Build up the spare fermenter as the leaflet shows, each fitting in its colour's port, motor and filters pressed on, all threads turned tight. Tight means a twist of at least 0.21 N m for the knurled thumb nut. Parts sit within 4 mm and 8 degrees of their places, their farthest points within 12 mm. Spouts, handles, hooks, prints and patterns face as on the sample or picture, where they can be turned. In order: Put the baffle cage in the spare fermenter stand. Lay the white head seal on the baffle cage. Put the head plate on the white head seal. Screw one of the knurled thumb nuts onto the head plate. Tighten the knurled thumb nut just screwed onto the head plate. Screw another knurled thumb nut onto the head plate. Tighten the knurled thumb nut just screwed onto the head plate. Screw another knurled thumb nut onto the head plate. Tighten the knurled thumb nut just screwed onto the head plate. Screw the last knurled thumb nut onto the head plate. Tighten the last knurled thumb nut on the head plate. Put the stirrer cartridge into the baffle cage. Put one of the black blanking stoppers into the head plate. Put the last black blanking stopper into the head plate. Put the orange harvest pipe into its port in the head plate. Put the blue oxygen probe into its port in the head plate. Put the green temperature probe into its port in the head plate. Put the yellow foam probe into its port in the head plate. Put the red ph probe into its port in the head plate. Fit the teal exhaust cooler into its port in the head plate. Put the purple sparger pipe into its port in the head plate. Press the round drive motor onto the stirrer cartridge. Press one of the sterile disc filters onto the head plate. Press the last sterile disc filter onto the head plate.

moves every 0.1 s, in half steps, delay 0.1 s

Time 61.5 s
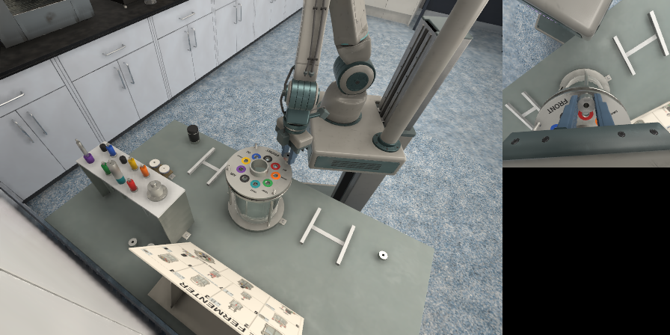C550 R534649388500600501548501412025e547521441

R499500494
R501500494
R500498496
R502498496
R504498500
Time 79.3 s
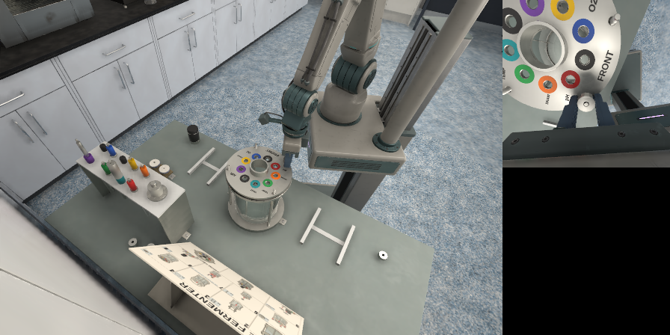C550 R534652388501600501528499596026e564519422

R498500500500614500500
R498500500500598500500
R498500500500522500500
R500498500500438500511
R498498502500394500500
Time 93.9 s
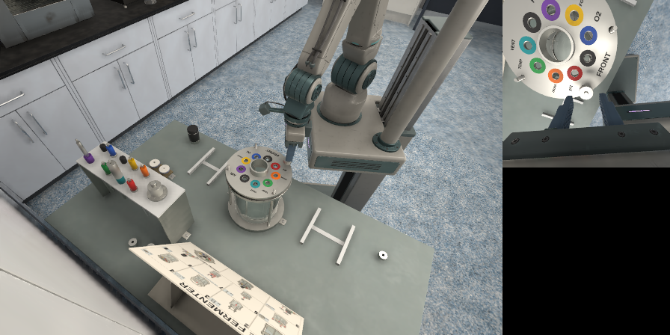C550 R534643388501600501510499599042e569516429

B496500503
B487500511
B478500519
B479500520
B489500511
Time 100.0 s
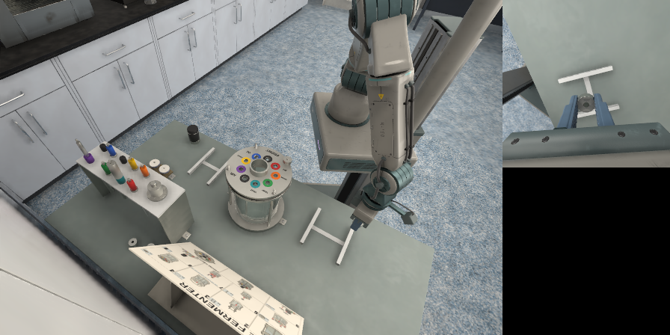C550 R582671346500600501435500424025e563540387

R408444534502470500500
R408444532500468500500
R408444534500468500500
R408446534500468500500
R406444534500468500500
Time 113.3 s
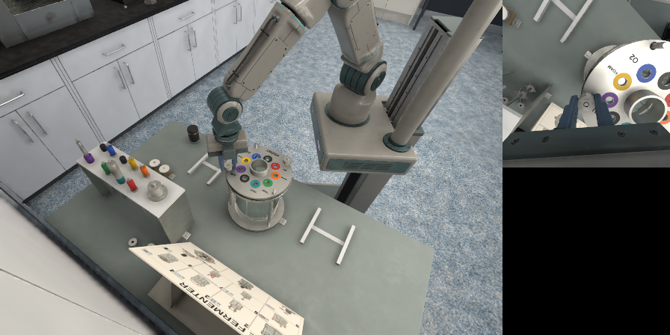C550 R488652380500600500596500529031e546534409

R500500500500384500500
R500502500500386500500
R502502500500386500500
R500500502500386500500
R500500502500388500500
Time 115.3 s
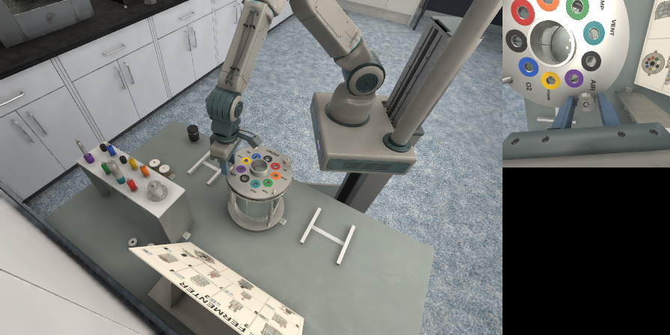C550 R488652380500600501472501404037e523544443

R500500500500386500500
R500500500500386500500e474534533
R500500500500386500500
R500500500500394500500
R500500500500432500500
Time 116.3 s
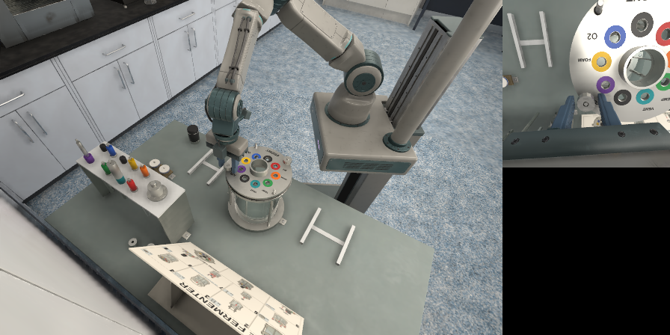C550 R488652380500600501587500450037e516554453

R502500500500588500500
R502500500500610500500e519470476
R502500500500614500494
R502500500500614500500
R502500500500614500500
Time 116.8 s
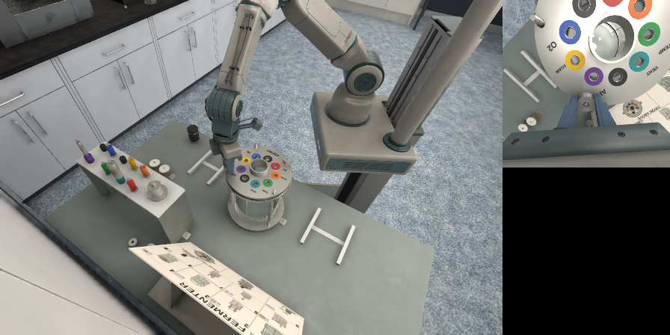C550 R488652380500600501531501405025e519548448

R502500500500614500500
R502500500500614500500
R502500500500614500500
R502500500500612500500
R502500500500612500500
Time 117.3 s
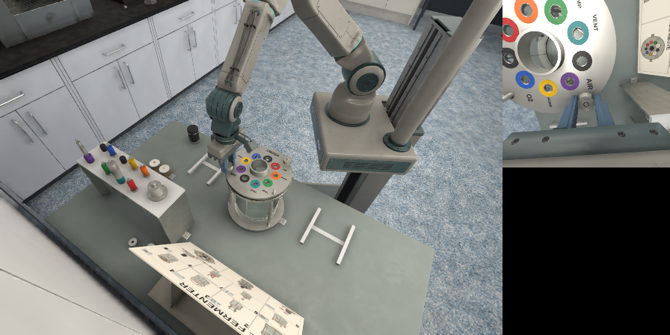C550 R488652380500600501435501424025e526541439

R502500500500614500500
R502500500500614500500
R502500500500614500500
R502500500500614500500
R502500500500614500500e519492474
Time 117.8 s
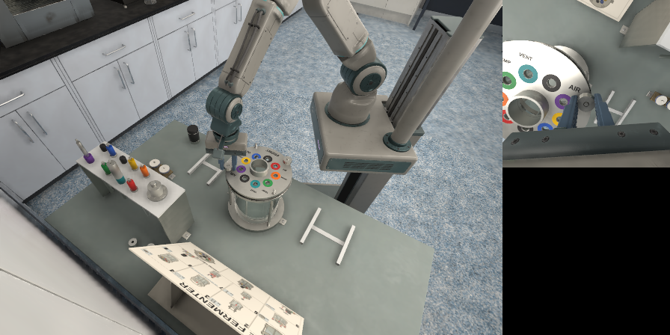C550 R488652380500600501401500517025e532537430

R502500500500614500500
R502500500500608500500
R502500500500582500500
R502500500500556500500
R502500500500542500500
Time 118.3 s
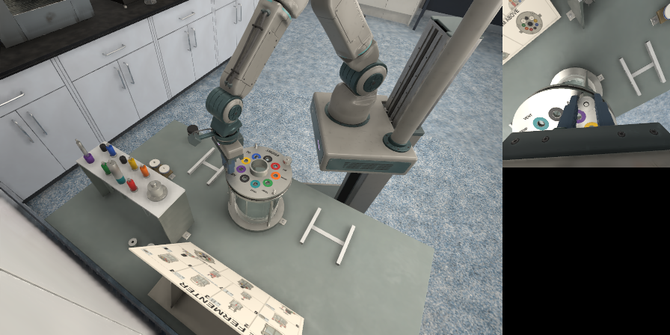C550 R488652380500600501456500590025e537535423

R502500500500538500500
R502500500500536500500
R502500500500542500500
R502500500500566500500
R502500500500594500500
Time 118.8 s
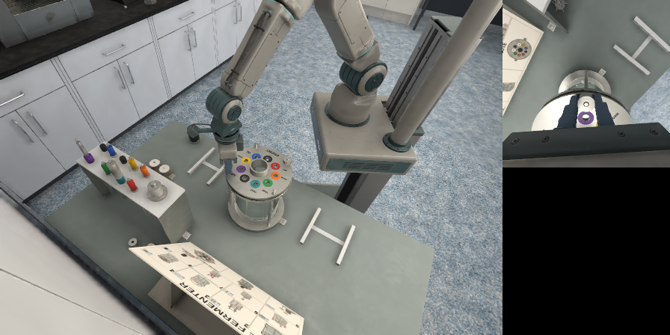C550 R488652380500600501492499600025e539534420

R502500500500610500500
R502500500500614500500
R502500500500614500500
R502500500500614500500
R502500500500614500500
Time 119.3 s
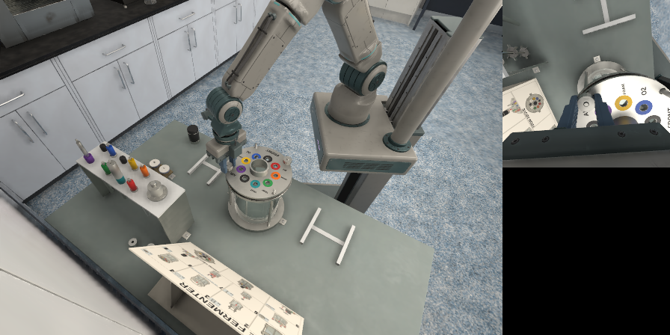C550 R488652380501600501576499565025e544534413

R502500500500598500500
R502500500500522500500
R502500500500440500512
R502500500500394500500
R500500500500384500500
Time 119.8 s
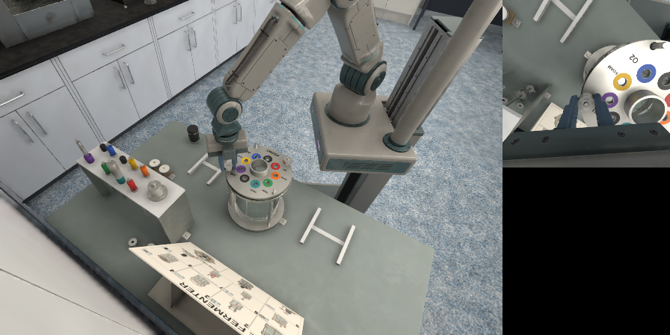C550 R488652380501600501596499529031e546534409

R500500500500384500500
R500500500500386500500
R500500500500386500500
R500500502500386500500
R500500502500386500500e476504540
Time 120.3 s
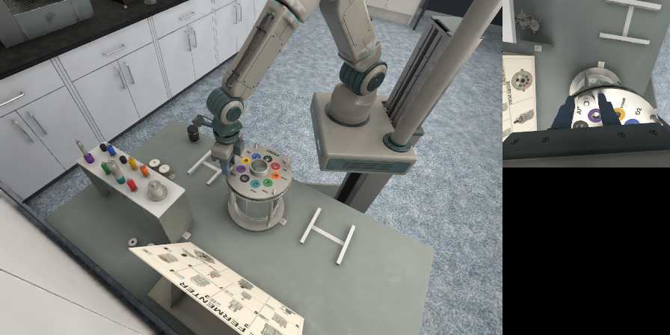C550 R489652380500600501523499597037e541534417

R500500500500386500500
R500500500500386500500
R500500500500386500500
R500500500500386500500
R500500502500388500500
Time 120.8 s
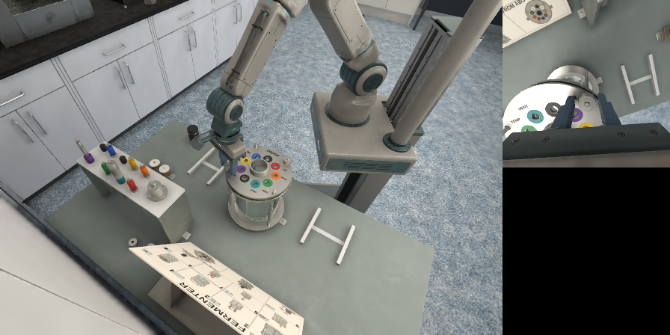C550 R489652380500600501428500570037e535535426

R500500500500388500500
R500500500500386500500
R500500500502386500500
R500500500502386500500
R500500500500386500500
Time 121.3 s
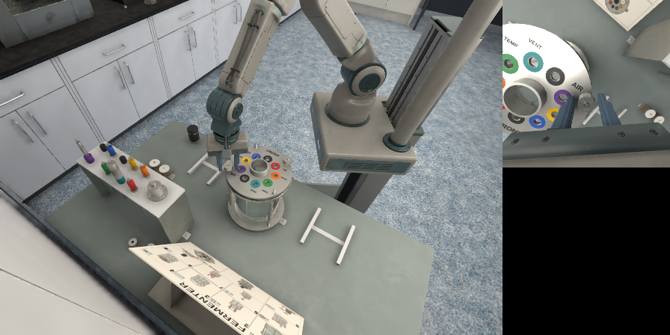C550 R488652380500600501403500475037e529539434

R500500500500386500500
R500500502500388500500
R500500500500388500500
R500500500500386500500
R500500500500386500500e472532537
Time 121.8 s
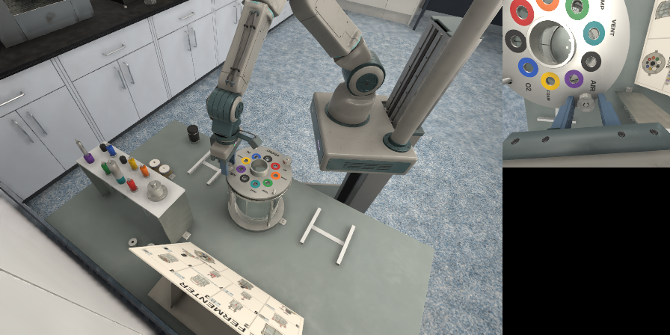C550 R488652380500600501472501404037e523544443

R500500500500386500500
R500502502500386500500
R500500500500386500500
R500500500500394500500
R500500500500432500500
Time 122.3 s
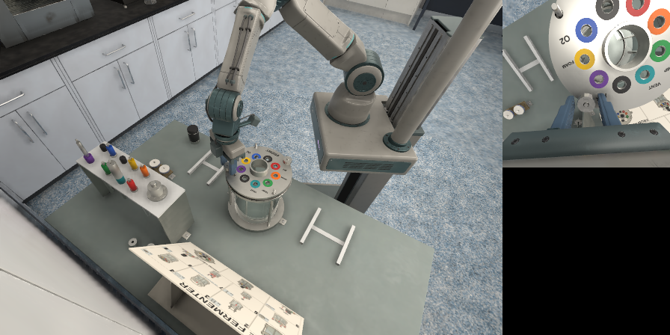C550 R488652380500600501568501427037e517552451

hold
R502500498500496500500
hold
R500500500500508500483
R500500500500546500500
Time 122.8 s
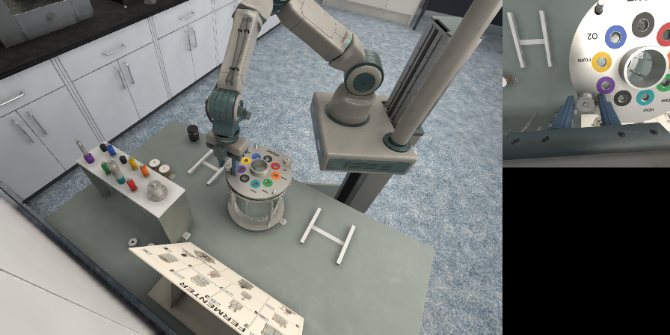C550 R489652380500600501587500451037e515554453

R500500500500588500500
R500500500500610500500
R500498500500614500500e521472474
R500498500500614500494
R500498500500614500500
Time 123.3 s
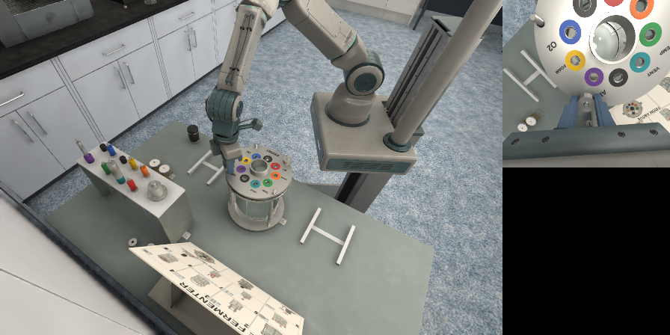C550 R488652380500600501532501405025e519549448

R500498500500614500500
R500498500500614500500
R502498500500614500500
R502498500500614500500
R502498500500612500500
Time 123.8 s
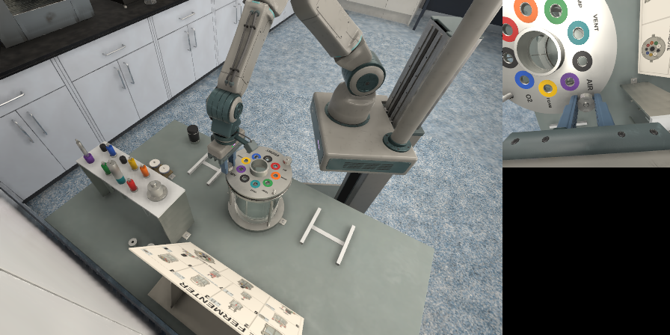C550 R488652380500600501435501424025e525542439

R502498500500612500500
R502500500500614500500
R502500500500614500500
R502500500500614500500
R502500500500614500500
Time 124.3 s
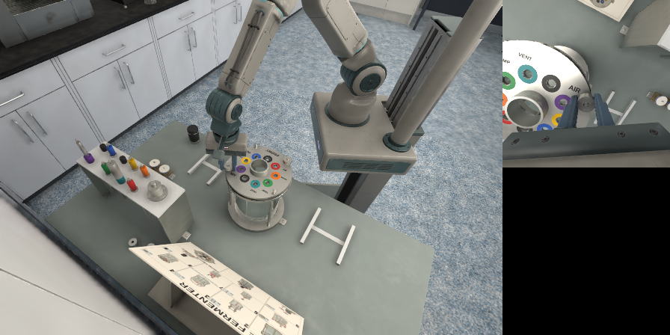C550 R488652380501600501401500516025e532537430

R502500500500614500500
R502500500500612500500
R502500500500612500500e517494474
R502500500500614500500
R502500500500614500500
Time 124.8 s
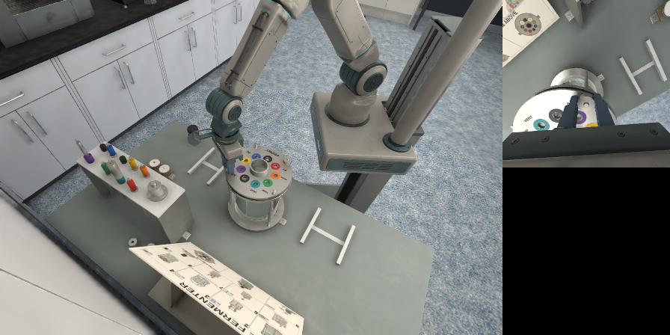C550 R488652380500600501463500593025e537535422

R502500500500614500500
R502500500500614500500
R502500500500614500500
R502500500500612500500
R502500500500612500500
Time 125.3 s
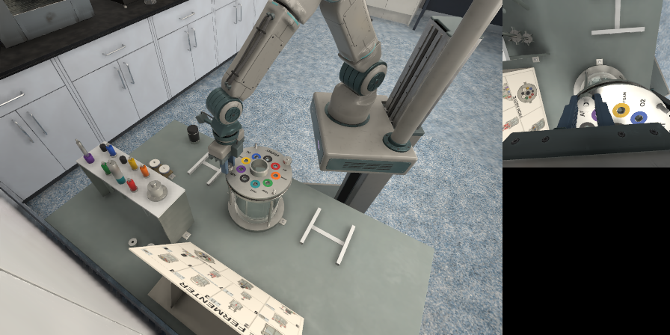C550 R488652380500600501561499579025e542534414

R502500500500614500500
R502500500500600500500
R502500500500522500500
R502500500500440500512
R502500500500396500500
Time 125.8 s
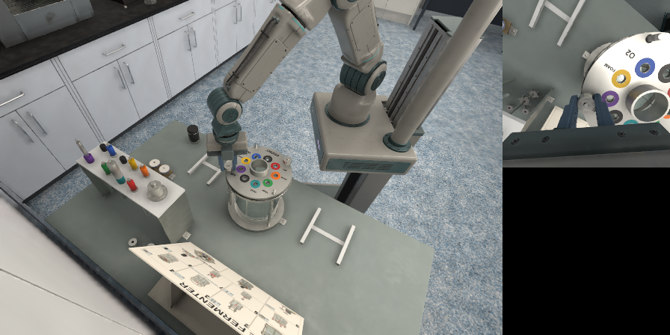C550 R488652380500600501599499514025e546534408

R500498500500386500500
R498498500500384500500
R500500500500386500500
R500500500500388500500
R500500500500388500500e476504538
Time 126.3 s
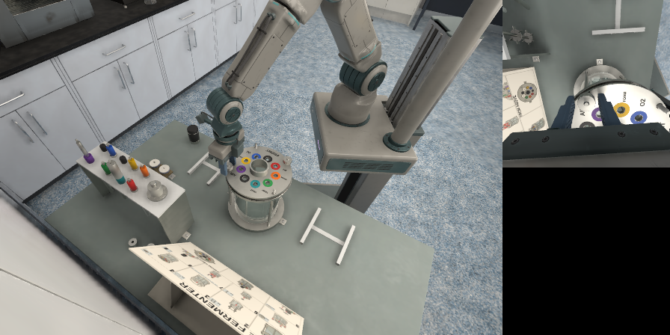C550 R488652380500600501543499590037e542534415

R500500500500388500500
R500500502500388500500
R500500500500386500500
R500500500500386500500
R500500500500388500500
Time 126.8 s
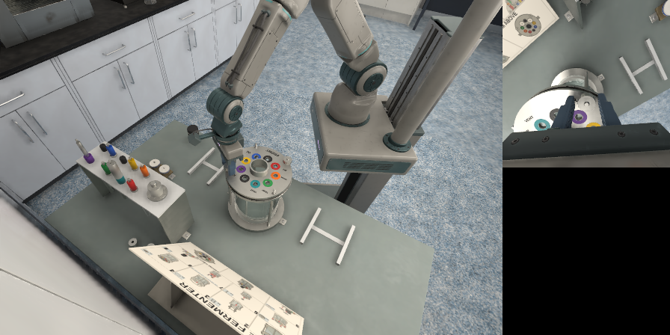C550 R488652380500600501445500584037e536535424

R500500502500388500500
R500500500500388500500
R500500500500388500500
R500500500502388500500
R500500500500388500500
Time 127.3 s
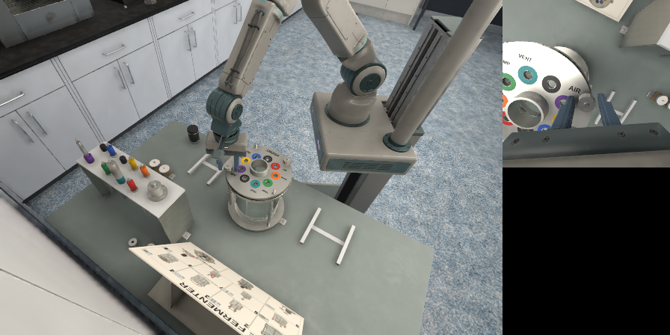C550 R488652380500600501400500497037e530538433

R500500500500388500500
R500500502500388500500
R502500500500386500500
R500500500500386500500e474526537
R500500500500388500500
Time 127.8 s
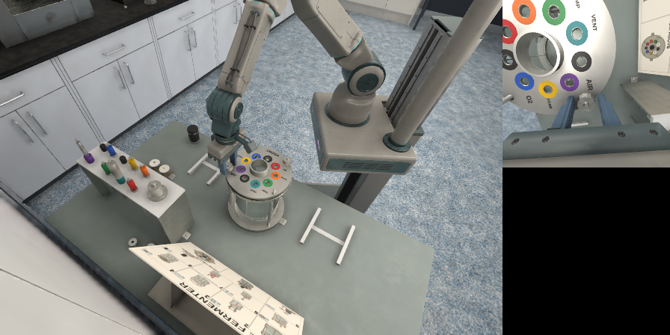C550 R488652380500600501450501413037e524543441

R500502500500388500500
R500500500500388500500
R500500500500388500500
R500500502500388500500
R500500500500394500500
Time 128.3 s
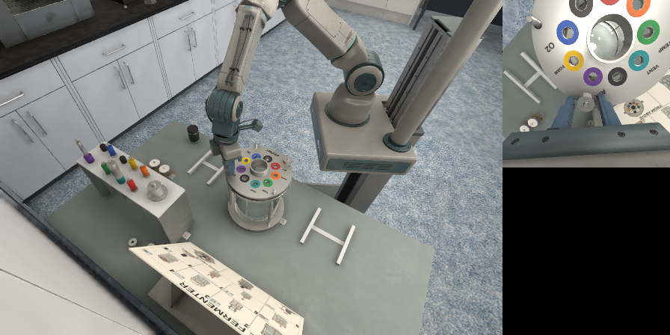C550 R488653380500600501548501412037e518550449

R500500500500432500500
R500500500500474500500
hold
hold
R502500500500546500483e505492494
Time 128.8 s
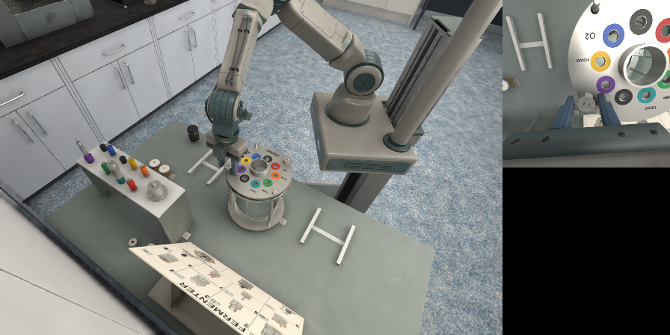C550 R488653380500600501585501447037e515554453

R502500500500592500500
R500500500500612500500
R500500500500612500500
R500500500500612500500
R500500500500614500492
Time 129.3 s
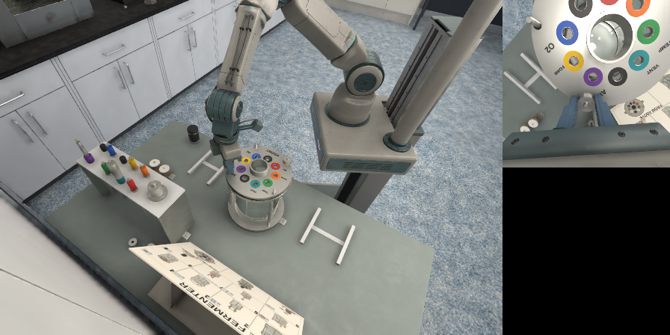C550 R488653380500600501528501404027e519549448

R500500500500614500500
R500500500500612500500
R502500500500612500500
R502500500500614500500
R502500500500614500500
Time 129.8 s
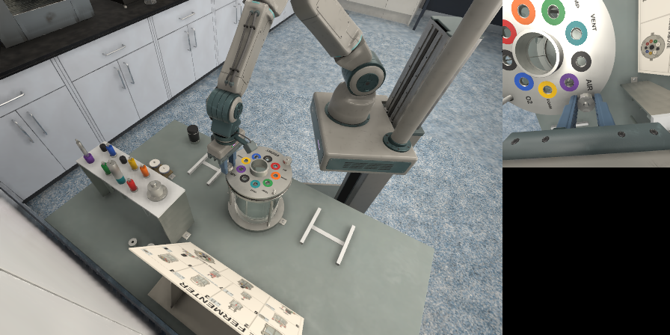C550 R488653380501600501433501426026e525542439

R502500500500612500500
R502500500500612500500
R502500500500608500500
R502500500502582500500e514494479
R502500500502554500500
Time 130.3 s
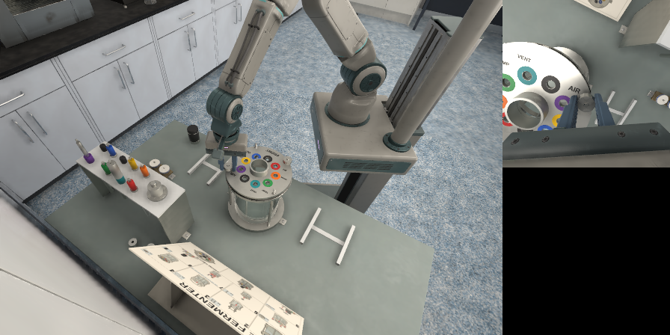C550 R488653380500600500402500518026e532537431

R502500500500540500500
R502500500500538500500
R502500500500538500500
R502500500500542500500
R502500500500566500500
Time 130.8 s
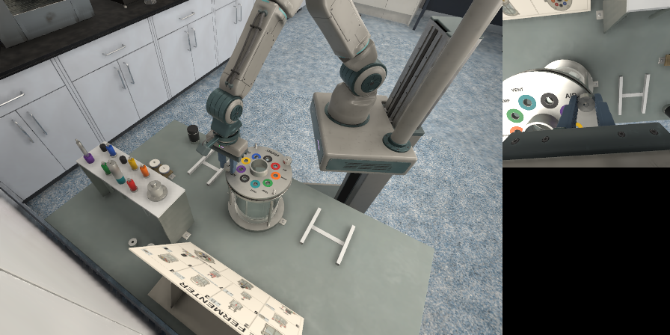C550 R488653380500600501417500556026e534536428

R502500500500594500500
R502500500500610500500
R502500500500612500500
R502500500500614498500
R500500500500470500500
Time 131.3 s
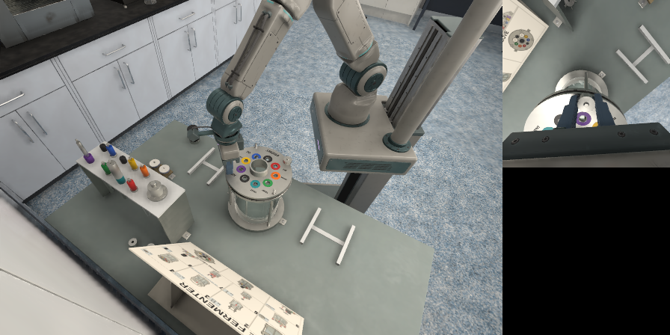C550 R488653380500600501483499599027e538535421

R498500500500422502490
R496500500500450502490
hold
hold
R500500500500506500500
